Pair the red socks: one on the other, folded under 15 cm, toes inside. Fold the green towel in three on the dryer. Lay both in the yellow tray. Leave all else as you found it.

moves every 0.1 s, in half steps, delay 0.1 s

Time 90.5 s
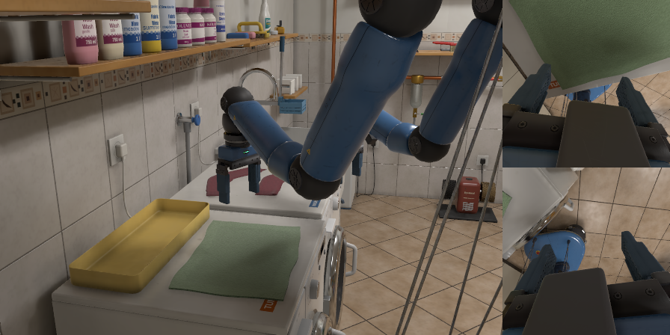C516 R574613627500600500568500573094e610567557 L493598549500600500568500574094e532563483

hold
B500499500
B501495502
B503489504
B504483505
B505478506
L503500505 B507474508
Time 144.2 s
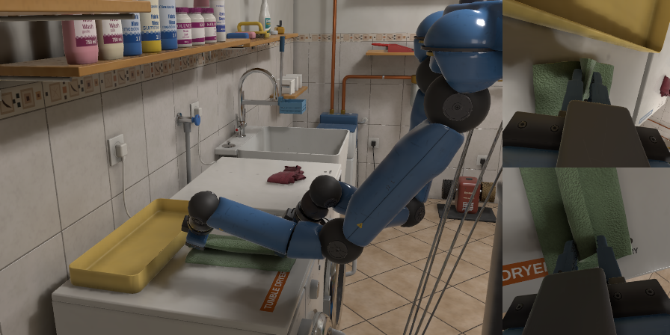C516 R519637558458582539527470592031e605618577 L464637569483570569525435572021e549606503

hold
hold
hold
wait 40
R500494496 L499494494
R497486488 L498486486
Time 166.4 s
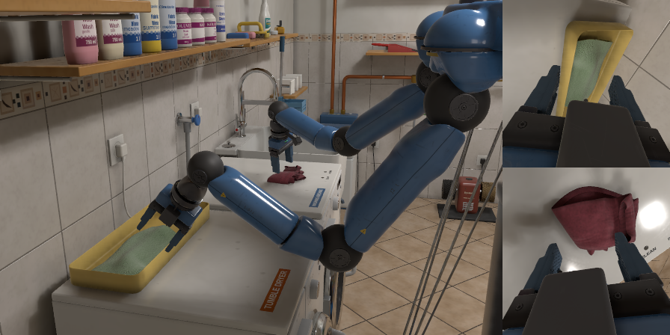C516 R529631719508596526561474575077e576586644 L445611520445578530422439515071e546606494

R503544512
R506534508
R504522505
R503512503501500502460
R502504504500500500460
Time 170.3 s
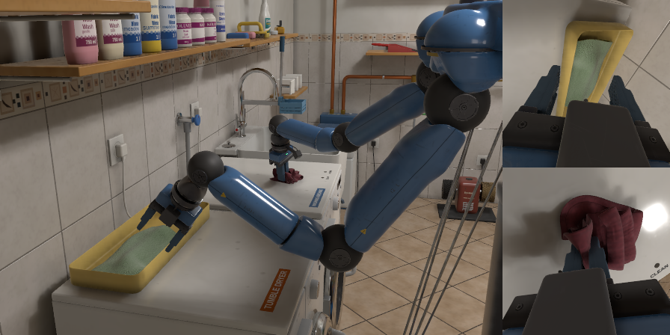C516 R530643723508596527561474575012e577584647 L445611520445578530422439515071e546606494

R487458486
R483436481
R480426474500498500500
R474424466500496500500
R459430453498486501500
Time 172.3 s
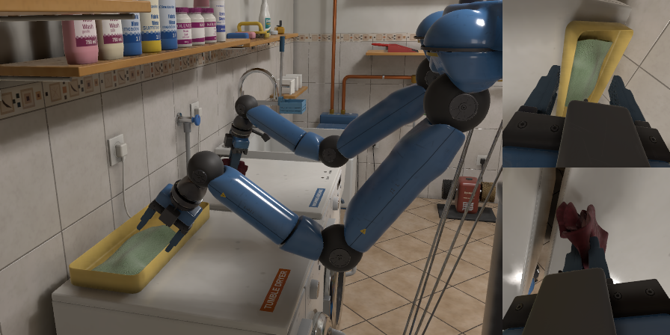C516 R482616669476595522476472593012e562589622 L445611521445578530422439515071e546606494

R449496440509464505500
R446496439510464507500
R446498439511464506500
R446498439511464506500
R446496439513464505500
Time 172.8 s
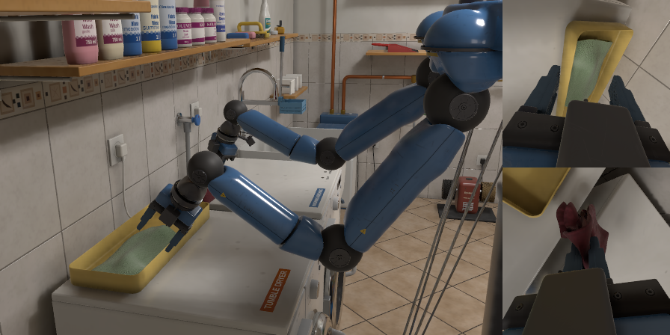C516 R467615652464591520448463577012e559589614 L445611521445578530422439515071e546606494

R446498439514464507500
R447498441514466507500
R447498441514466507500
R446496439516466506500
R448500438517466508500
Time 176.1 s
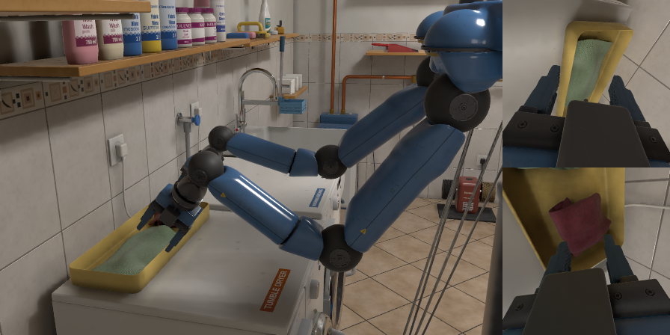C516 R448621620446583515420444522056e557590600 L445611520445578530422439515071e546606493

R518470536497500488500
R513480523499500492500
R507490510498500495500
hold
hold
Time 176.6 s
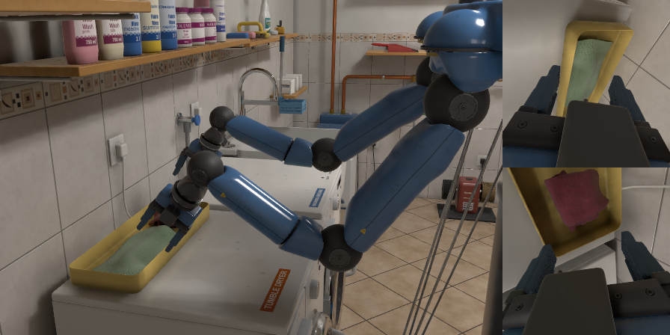C516 R452614628453588513416452523094e554586605 L445611521445578530422439515071e546606494

hold
hold
hold
hold
hold
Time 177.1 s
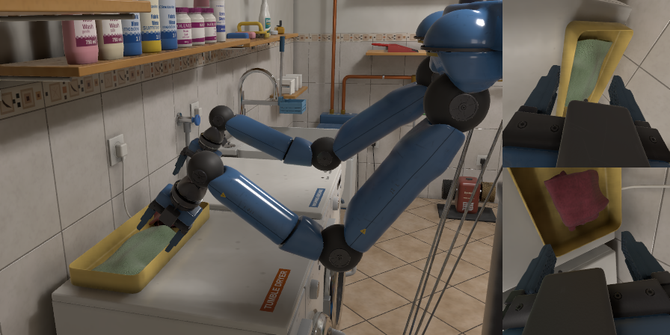C516 R452614628454588512415452523094e554586605 L445611521445578530422439515071e546606494

hold
hold
hold
hold
hold
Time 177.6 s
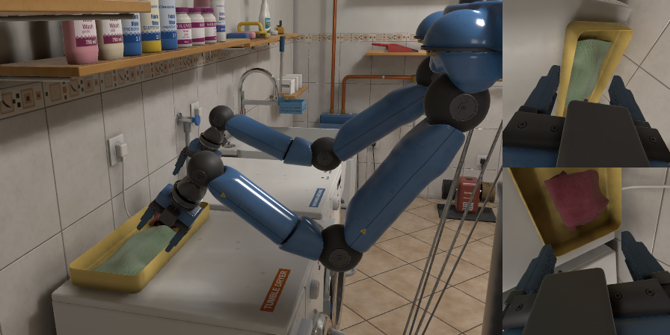C516 R452614628454588512415452523094e554586605 L445611520445578530422439515071e546606494

done
